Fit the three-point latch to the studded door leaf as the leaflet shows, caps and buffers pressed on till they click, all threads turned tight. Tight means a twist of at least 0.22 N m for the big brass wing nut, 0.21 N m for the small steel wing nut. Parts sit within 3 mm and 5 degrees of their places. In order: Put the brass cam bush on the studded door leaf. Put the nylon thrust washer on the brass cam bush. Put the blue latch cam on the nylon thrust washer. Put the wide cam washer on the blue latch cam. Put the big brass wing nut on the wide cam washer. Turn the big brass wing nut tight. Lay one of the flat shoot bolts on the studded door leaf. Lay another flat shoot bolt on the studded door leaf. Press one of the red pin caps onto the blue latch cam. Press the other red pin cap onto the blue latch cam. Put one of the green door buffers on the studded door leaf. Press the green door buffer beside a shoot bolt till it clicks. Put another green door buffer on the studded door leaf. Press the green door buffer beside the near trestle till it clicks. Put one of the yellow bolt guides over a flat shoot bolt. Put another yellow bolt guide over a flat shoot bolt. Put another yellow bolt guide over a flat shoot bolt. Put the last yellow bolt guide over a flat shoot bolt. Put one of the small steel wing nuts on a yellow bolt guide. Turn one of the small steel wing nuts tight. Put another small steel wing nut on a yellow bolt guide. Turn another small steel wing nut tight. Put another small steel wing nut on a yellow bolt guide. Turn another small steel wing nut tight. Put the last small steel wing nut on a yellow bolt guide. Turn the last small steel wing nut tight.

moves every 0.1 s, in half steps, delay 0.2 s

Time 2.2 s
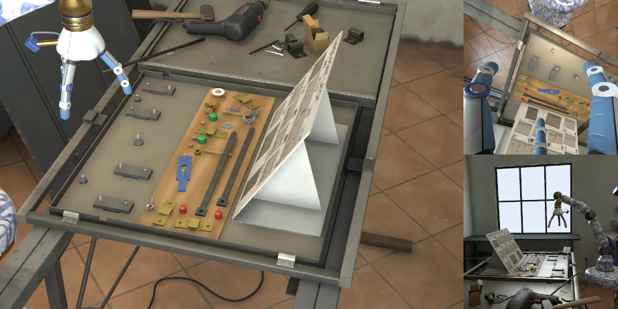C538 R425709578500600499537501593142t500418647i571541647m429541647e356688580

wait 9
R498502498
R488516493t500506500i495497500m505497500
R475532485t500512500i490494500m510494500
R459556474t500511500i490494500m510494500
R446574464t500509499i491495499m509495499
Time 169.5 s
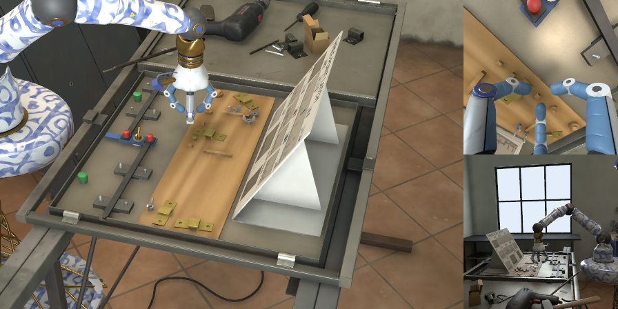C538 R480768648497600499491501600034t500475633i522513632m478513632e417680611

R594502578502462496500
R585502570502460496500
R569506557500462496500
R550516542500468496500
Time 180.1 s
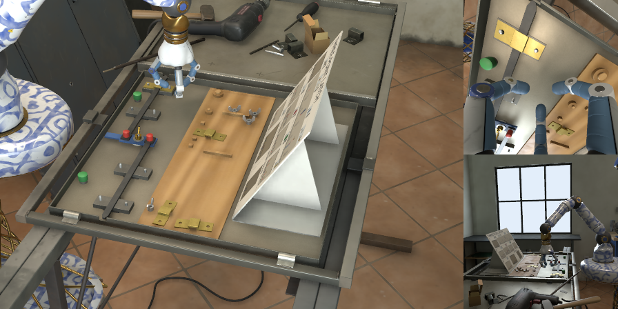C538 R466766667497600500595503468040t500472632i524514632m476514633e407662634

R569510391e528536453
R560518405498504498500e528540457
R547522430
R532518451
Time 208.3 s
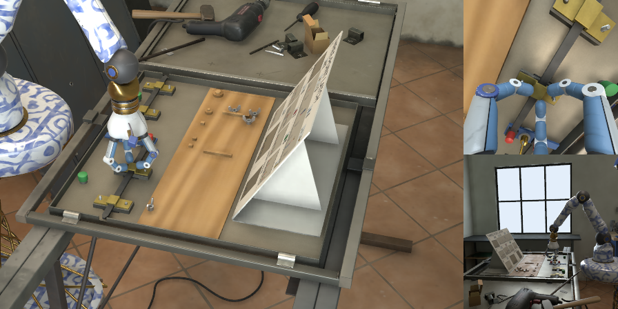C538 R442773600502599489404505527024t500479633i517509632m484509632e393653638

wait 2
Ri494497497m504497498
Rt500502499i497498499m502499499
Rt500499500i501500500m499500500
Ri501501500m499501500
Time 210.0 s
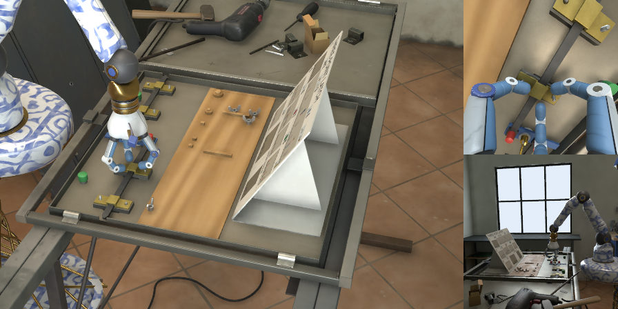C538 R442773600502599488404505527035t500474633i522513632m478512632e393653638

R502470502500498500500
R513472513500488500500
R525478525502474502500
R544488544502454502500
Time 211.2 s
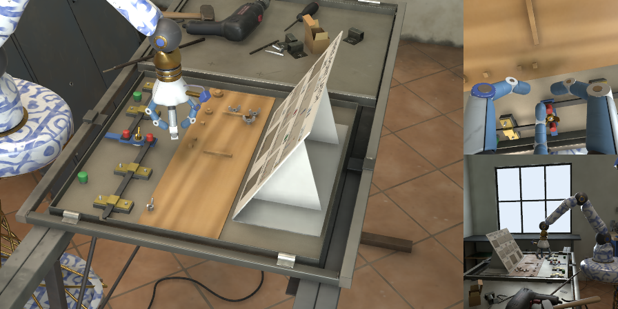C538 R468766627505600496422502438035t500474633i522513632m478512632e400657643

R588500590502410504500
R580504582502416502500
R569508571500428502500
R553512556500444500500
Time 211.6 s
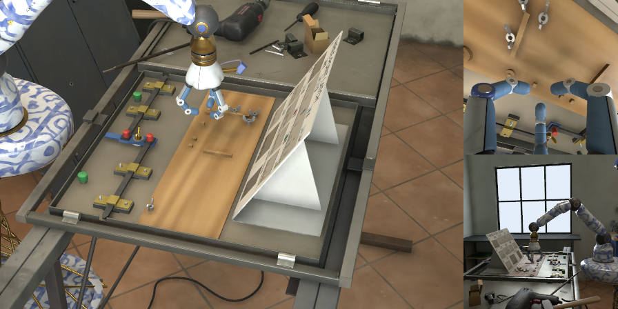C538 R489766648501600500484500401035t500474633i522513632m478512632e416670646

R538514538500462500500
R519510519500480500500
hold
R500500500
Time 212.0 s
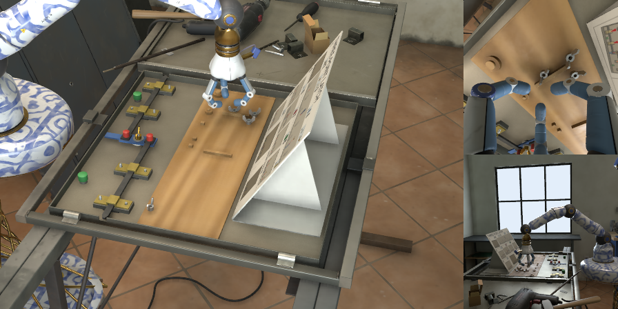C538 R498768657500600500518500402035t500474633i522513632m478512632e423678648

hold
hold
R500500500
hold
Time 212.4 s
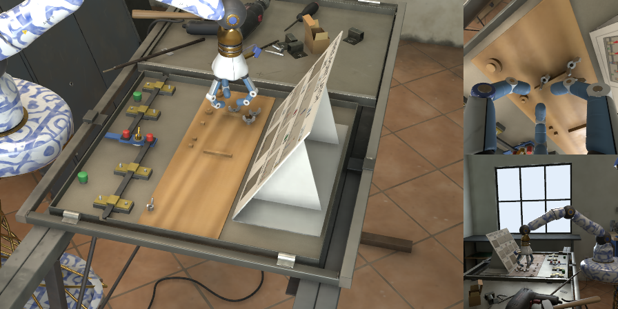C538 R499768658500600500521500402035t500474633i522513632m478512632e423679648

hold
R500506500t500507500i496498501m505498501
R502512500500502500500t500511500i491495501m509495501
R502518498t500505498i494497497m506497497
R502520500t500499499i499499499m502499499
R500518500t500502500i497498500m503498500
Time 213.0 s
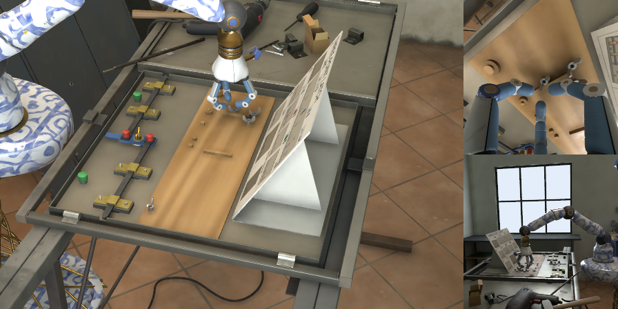C538 R499771658500600500520500402020t500482632i516509632m484509633e424680648

R498514500t500502501
Rt500504501
R500502500t500504498i494497497m506497497
Rt500511493i486492489m514492489
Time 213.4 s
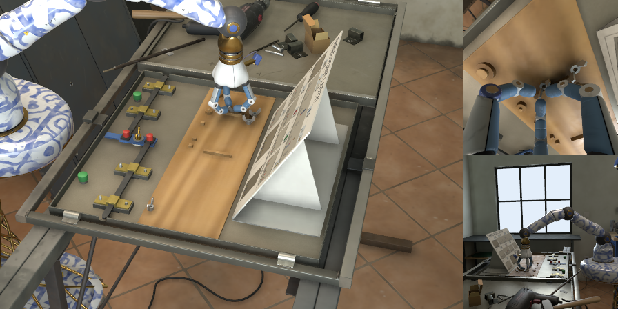C538 R499774658500600500520500402016t500483633i514508632m487508633e425681648

R500500500t500501501i501500501m499501501
Rt500497503i505503504
Ri507504505m493503504
Ri503502502
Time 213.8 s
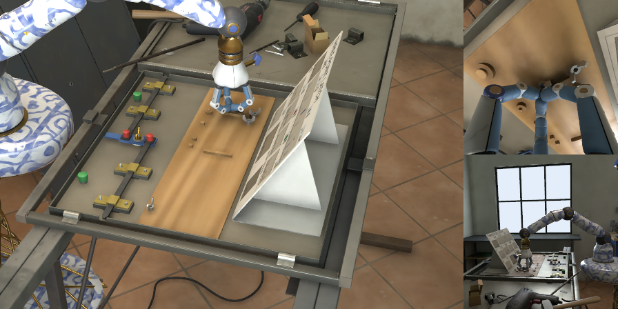C538 R499774658500600500520500402005t500487631i509505630m492505630e425681648

Rt500503500i498499500m502498500
Rt500506500i495498500m504498500
Ri495498500m504498500
Rt500505500i495497500m504498500
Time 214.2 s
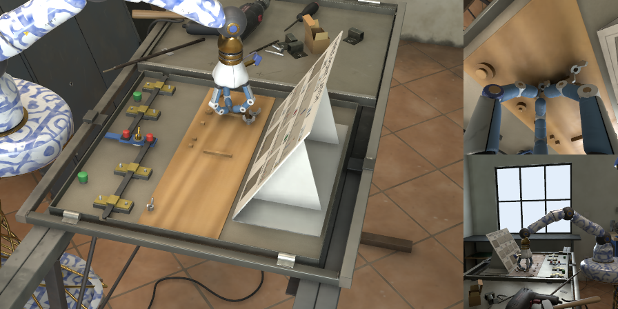C538 R499774658500600500520500402011t500487633i512507633m488507633e425681648

Rt500505500i495497500m505497500
Rt500501498i498499498m502499498
Rt500503497i496497496m504497496
Rt500503496i495497495m504497495
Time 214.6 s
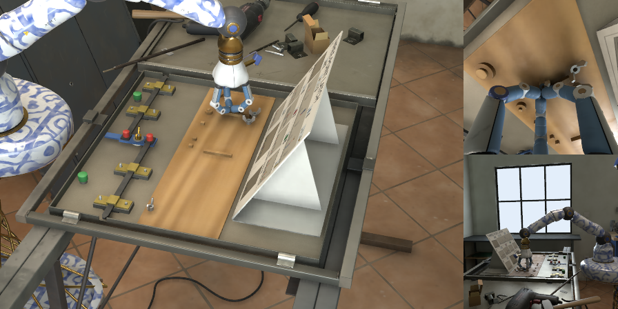C538 R499773658500600500520500402003t500491634i509505634m491505634e425681648

hold
Rt500503498m504498497
Ri496497497
hold
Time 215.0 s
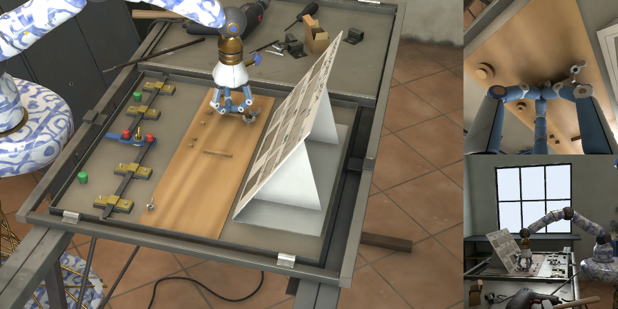C538 R499774658500600500520500402003t500491632i508505633m491505632e425681648

hold
R500498506
R503496512
R505498522
R507498528
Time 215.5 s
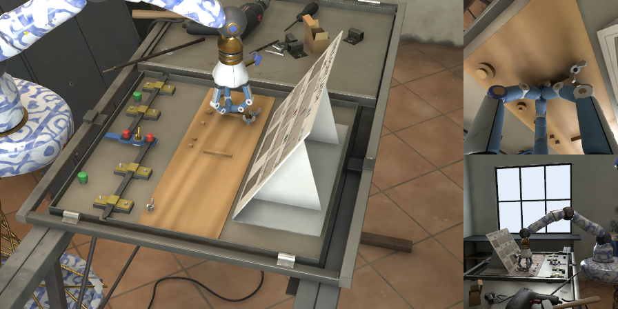C538 R499773658500600500520500402003t500491632i508505633m492505632e425681648

R509498530t500502499i497498498m501498499
R509500528
R507500524
R505500518i498498498
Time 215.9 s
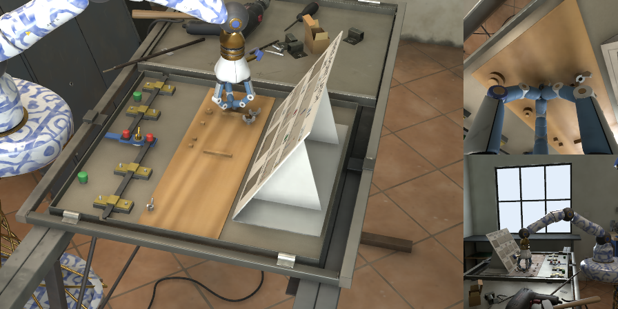C538 R501773664500600500520500402003t500491632i508505632m492505632e426683651

R502502508
hold
R500502500
R500502500m503498498
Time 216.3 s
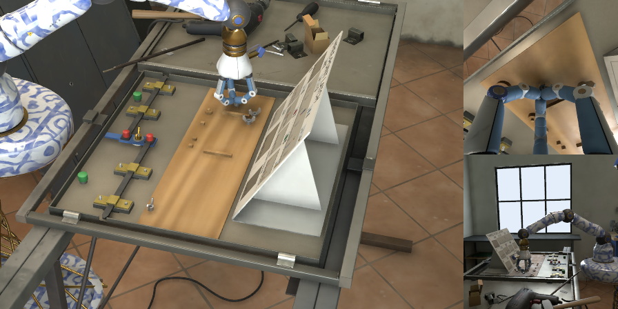C538 R502773667500600500520500402003t500491632i507505632m491505632e427685653

Rt500503498i498497498
Rm504498498
hold
hold
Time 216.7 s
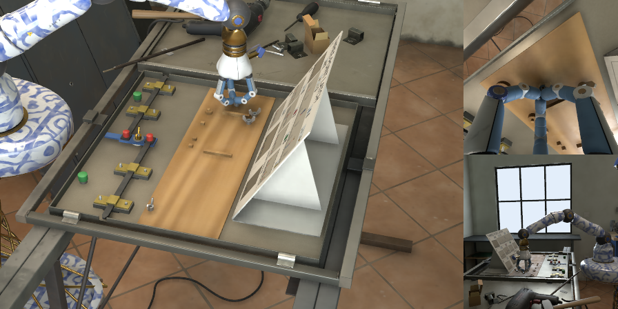C538 R502773667500600500520500402003t500491632i507505632m491505632e427685653

Rt500502499i499499499m502499499
Rt500501500i499500500m499500500
Rt500499500i501500500
Rt500498500i502501500m498501500
Rt500497500i503501500m498501500
Rt500497500i503502500m497501500
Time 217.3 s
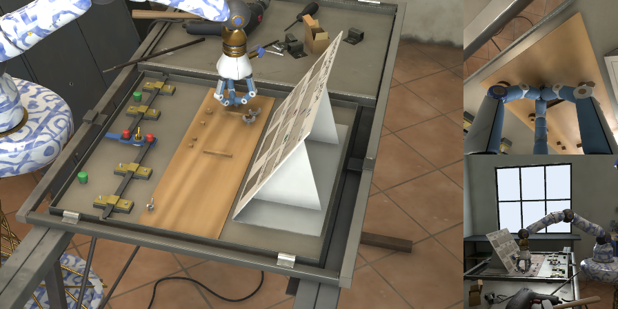C538 R502773667500600500520500402004t500490633i507505632m490506632e427685653

Rt500494500i505503501m496502500
Ri505502501
hold
hold
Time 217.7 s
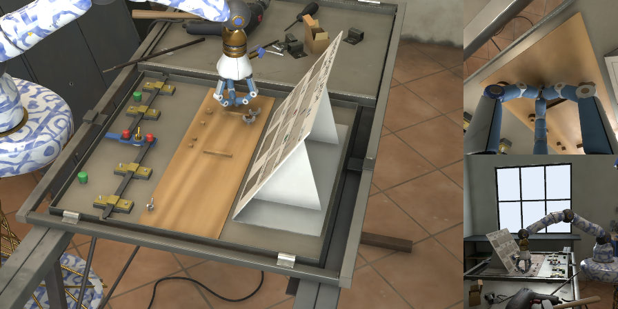C538 R502774667500600500520500402011t500486633i511507632m487507632e427685653

hold
hold
R498494500t500497500i504502500m497502500
R498488500
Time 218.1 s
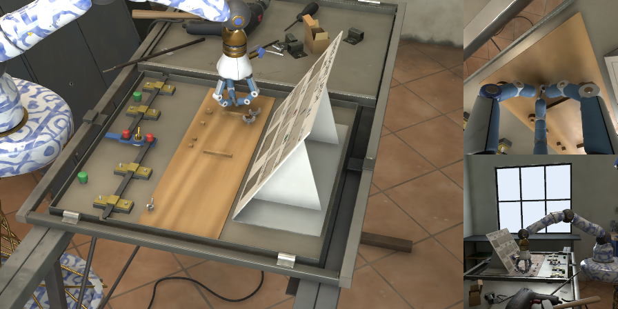C538 R502774667500600500520500402017t500483633i514508633m485508632e427685653

R498484500
R500484500t500499500
R500482500
R502480500500502500500
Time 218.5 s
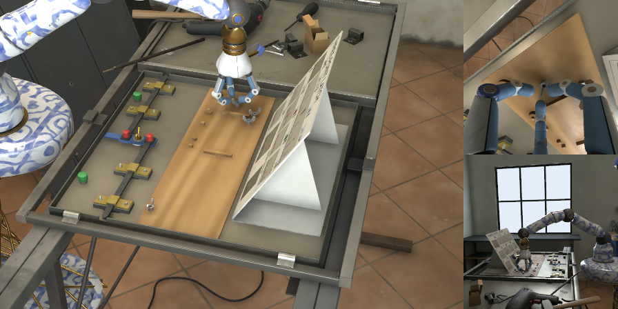C538 R502771667500600500520500402024t500480633i518510633m483510632e426684653

R508488500
R512500499
R510506500
hold
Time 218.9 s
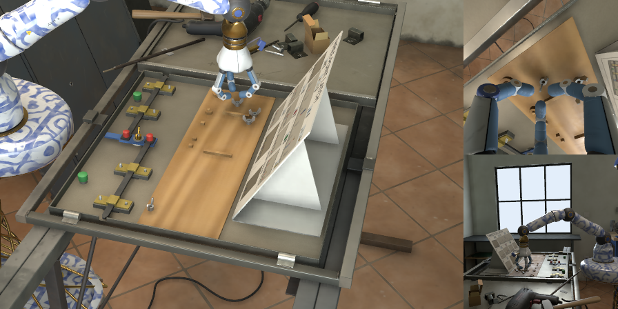C538 R502768667500600500519500402024t500480633i518510633m483510632e426684653

hold
hold
hold
R502498500500488498500
R502500498500478498500
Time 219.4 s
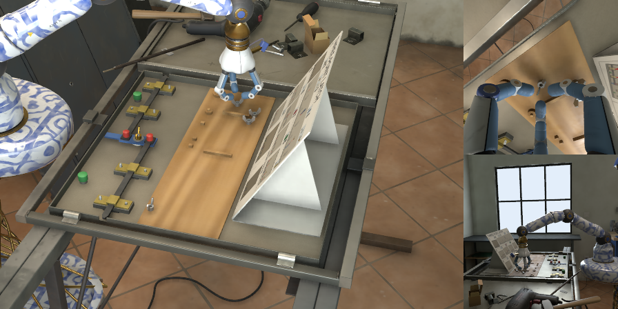C538 R504769667500600500519500402024t500480633i518510633m483510632e427685653

R502506498500480500500
R500514500500488500500
R500522500500492500500
R500524500500494500500
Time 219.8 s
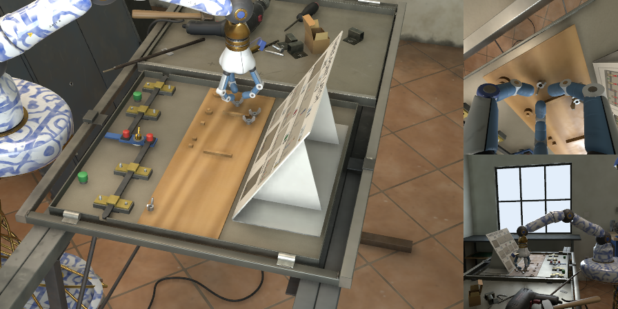C538 R504769667500600500530500405024t500480633i518510633m483510632e427685652

R500522498500496500500
R500516500
R500508500
hold
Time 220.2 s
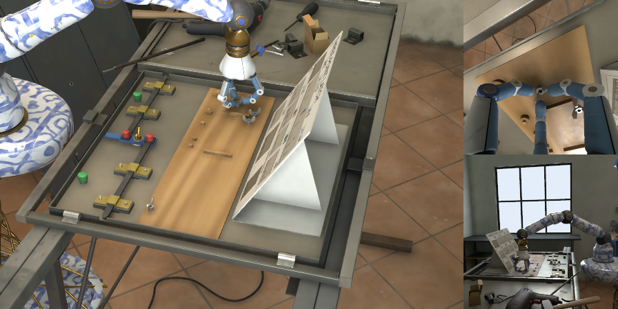C538 R504774667500600500534500406024t500480633i518510633m483510632e428687652

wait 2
Rt500505500i496498500m504498500
hold
Rt500505500i496497500m504498500
Rt500504500i495497500m504498500
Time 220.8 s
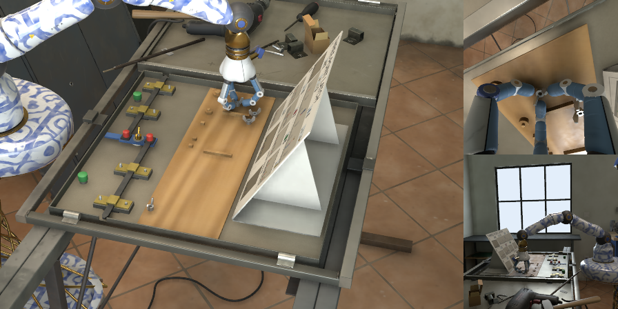C538 R504775667500600500534500406023t500481633i517510633m483510633e428687652

Rt500504500m504498500
Rt500499500i495497500m504497500
Ri495497500m500499500
Rt500503498i497498497m502498498
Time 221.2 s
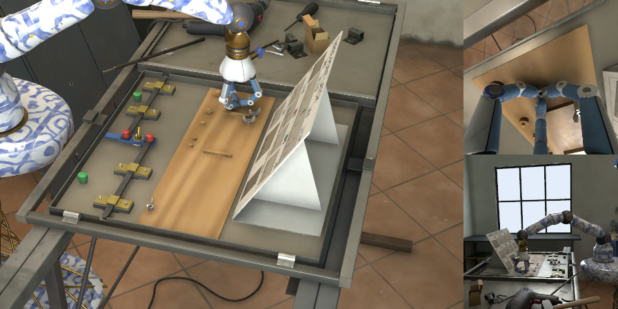C538 R504775667501600500534500406012t500486633i512507633m488507633e428687652

Rt500506497i497497496m504498497
Rm504498497
hold
hold
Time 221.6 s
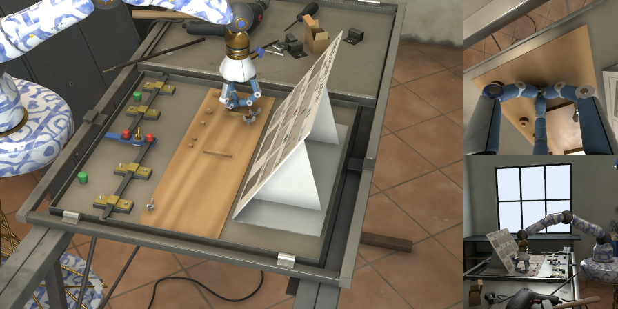C538 R504775667500600500534500406009t500486632i510507633m490506632e428687652

Rt500504498m502497498
hold
hold
R500494500i497496497
R498486498500498500500
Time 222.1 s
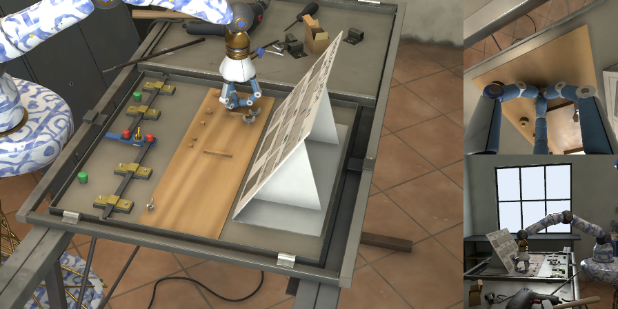C538 R504775667500600500534500406009t500486632i510507633m490506632e428687652

R486476497500486500500m502497498
R472468493500468500500t500505497i497495497m502496498
R452462490500446500500t500506497
R435462487500430500500t500507496i496494497m503496497
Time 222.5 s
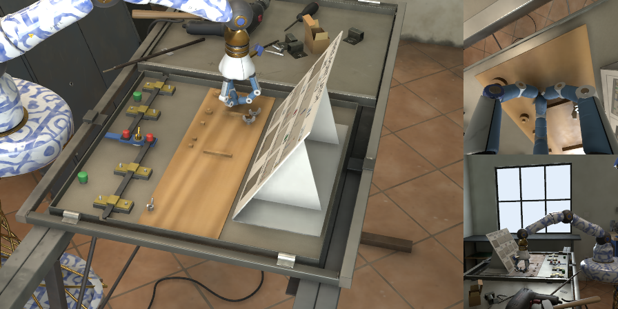C538 R502772667501600500541500409008t500486633i510507632m491506631e426683651

R419474482500412500500i496494496m504495496e446430456
R407490480500400502500t500508495i495494496m505495496
R403498478500394502500t500508494i495493495
R403500480500394502500t500509493i494493494m506494495
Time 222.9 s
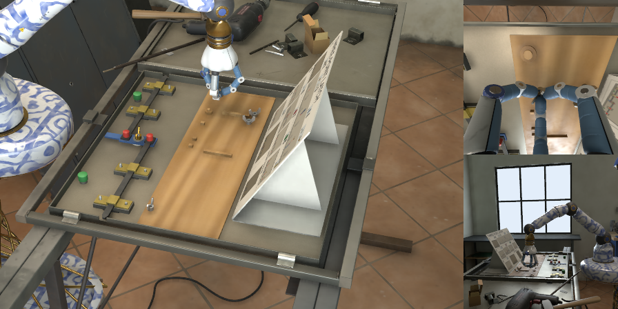C538 R488766664501600500582499443008t500486633i510507632m491505631e415668643

R403500478500394502500t500510493i493492494
R403500478500396502500
R411504480500404502500
R423508483500416502500
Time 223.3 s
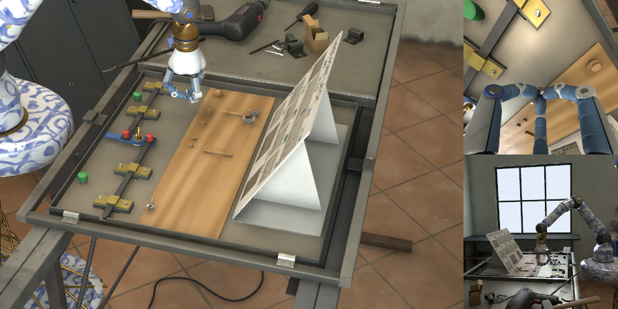C538 R468766659501600500599499515008t500486634i509506632m491505631e402658636

R443514489500436502500
R460514492500454502500
R478510497500476502500
R492504498500492500500t500510492i494492494
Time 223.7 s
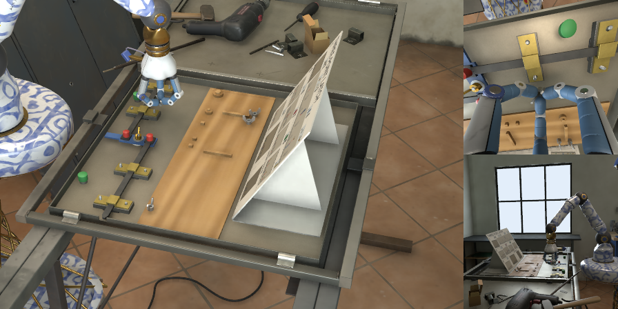C538 R454768656500600500579499561008t500486634i509506632m491505631e395655633

Rt500509493i496493496m505495496
Rt500508493i498494497m503496497
Rt500508494
Rt500509493
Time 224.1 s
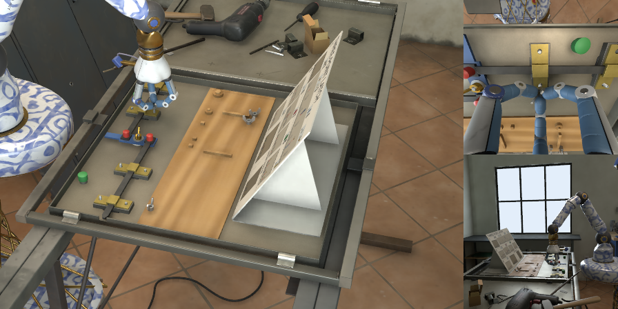C538 R451770656500600500572500570008t500486634i509506632m491505631e394654633

Rm503496498
hold
R500498500498500502500
R500500500494500504500
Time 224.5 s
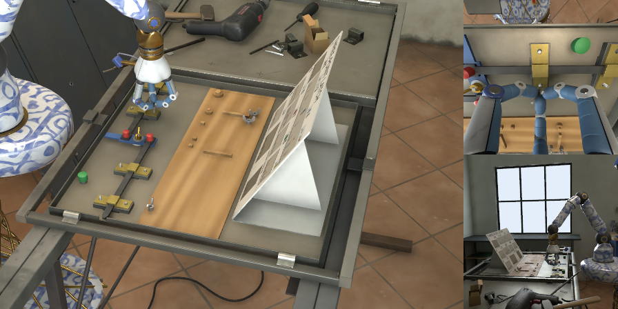C538 R451770656500600500572500570008t500486633i509506632m491505631e394654633

R500502502488500507500
R500502502484500509500
R500502502482500511500i499494498m502495497
R500502502482500511500
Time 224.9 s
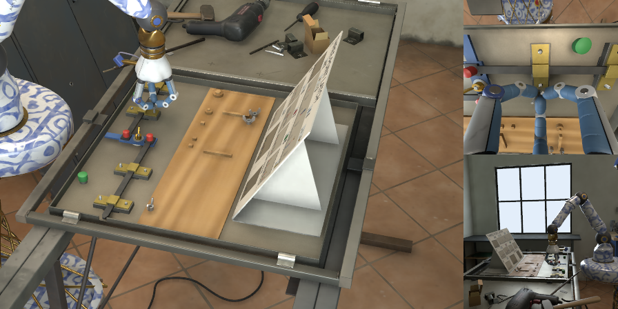C538 R451770656497600495572506569008t500486633i509506632m491505632e397656635

R502502502482500509500
R500502504482500509500
R500502502484500509500
R500504502490500506500
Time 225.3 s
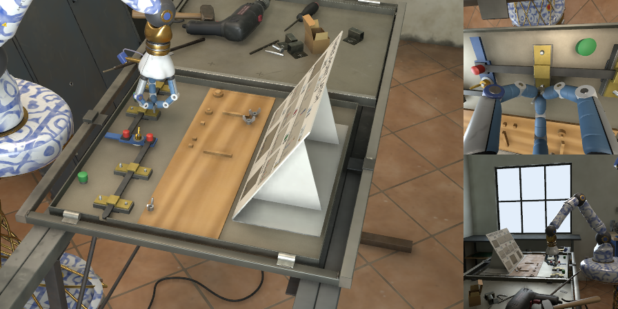C538 R452770656490598483571520568008t500486633i509506632m491505631e402658639

hold
hold
hold
R500500500
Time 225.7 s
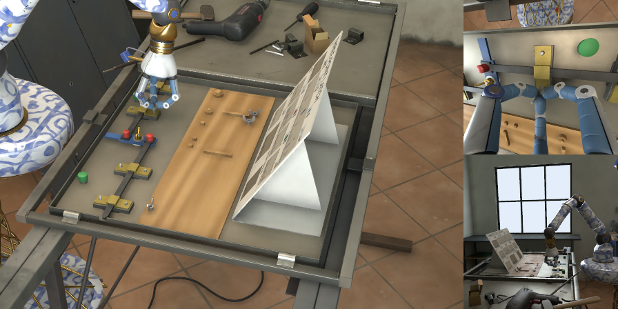C538 R451770656486596477570526566008t500486633i509506632m491505631e404660640

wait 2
R500500500500500498500
R500502500502500494500
R500504500502500494500
R500506500
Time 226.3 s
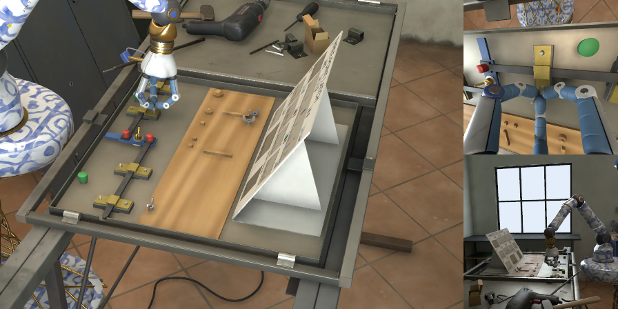C538 R452771656487596477570525567008t500486633i509506632m491505631e404660640

R500506500
R500506500
R500506498
R500506498
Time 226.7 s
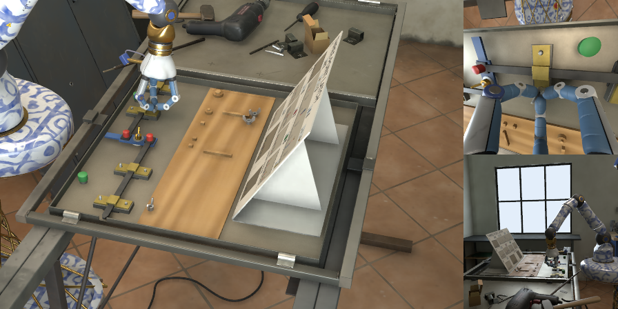C538 R452772656489597478571523567008t500486633i509506632m491505631e404660640

R498504500t500509493
Rt500510492i498493497m504494497
Rt500511491i497492496m505493496
R500500500i496492496
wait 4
Rt500512491i497492497
Rt500507495i498496498m503496498
R498500500t500501499i500499500m501499500
Rt500499500i501500500m499500500
Rt500498500i502501500m498501500
Rt500497500i503501500
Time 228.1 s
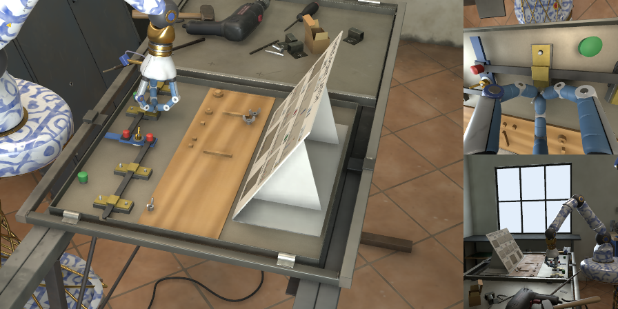C538 R452772656489597478571523567008t500485633i509506632m491505632e404660640

Rt500497500i503502500m497502500
Rt500493499i508504500m493504500
Rt500489501i512506501m488507501
Rt500491500m489507501
hold
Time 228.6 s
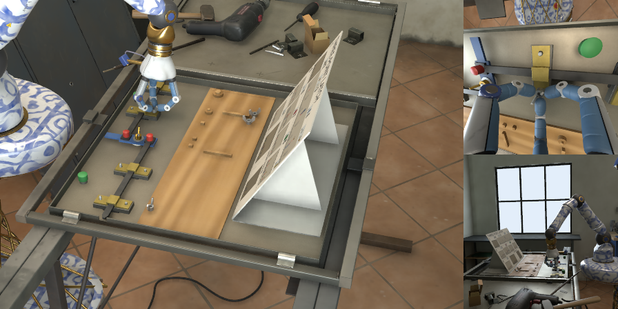C538 R451772656489597478571523567017t500481633i513509632m487507631e404660640

Ri503502500
hold
R500498498508494496500
R496492494531482487500
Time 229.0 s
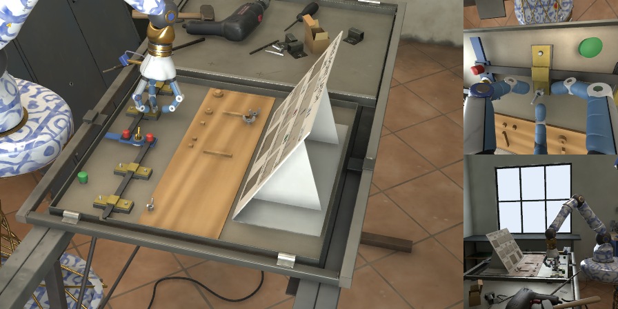C538 R451772656489597478571523567039t500472633i524514633m476514632e404660640

R488488491543478482500
R475490487529486487500
R477496485
R493500480
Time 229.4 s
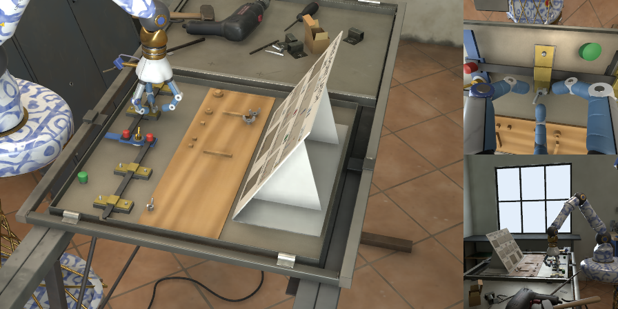C538 R451771656497600494565506576040t500472633i524514633m476514632e397656634

R517500479
R544500498
R547500522
R520500537
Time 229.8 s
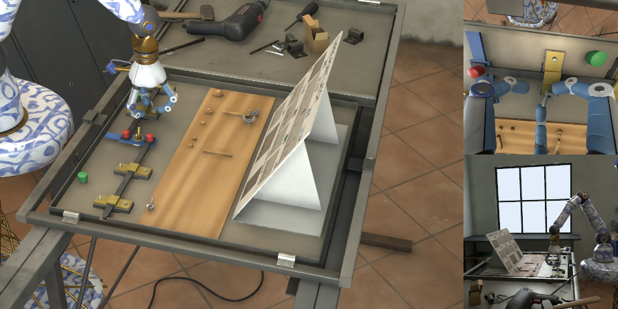C538 R449771652500600499563501577040t500472633i524514633m476514633e394654632

R484500539
R459500530
R458500508t500501499
R469500469
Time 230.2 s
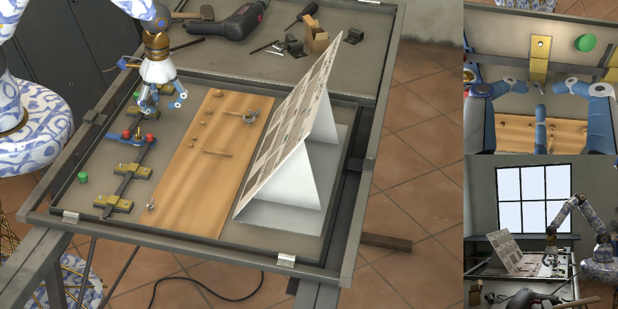C538 R453771658499600498563502577041t500471633i524514633m476514632e398656633

R490498448
R514500457
R535500484500500500500m499496500
R549500512m500498500
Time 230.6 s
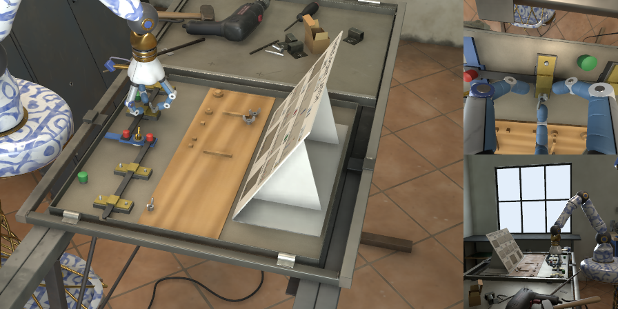C538 R448771653500600499563501577041t500472632i524514633m476516633e393654632

R537500528
R500502540m500501500
R466500538
R457498518
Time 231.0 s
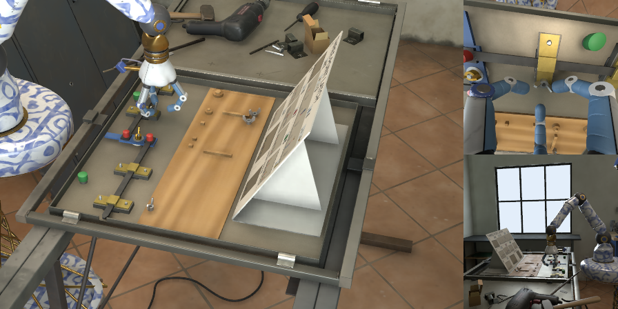C538 R455771655500600499563501578040t500472632i525514633m476513633e398656632

R465500490
R480500457
R498500448m500499500
R525500469
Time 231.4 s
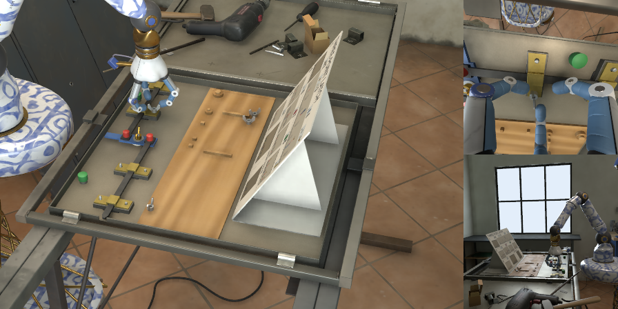C538 R448771659500600498563501578040t500472632i524514633m476515633e394654634

R544500500m500497500
R543500524
R522500533
R484500541
